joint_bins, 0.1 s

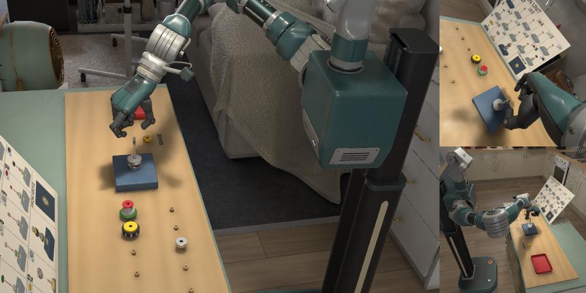R joints 120 46 -116 117 -96 47 -140, 513 -55 136, 0 0 -100, 82 58 0, 26, tips 16 18 107, 16 75 107, 6 44 74, -9 40 66, -21 39 60. Torso joints 635. Base. Camera 504 1054 894, -14 -80 -58, -99 13 7

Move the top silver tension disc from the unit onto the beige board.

127 128 128 128 126 127 129 69 128 128 128 128 128 128 128 128 128 128 128 128 128 128 128 128 128 128 128
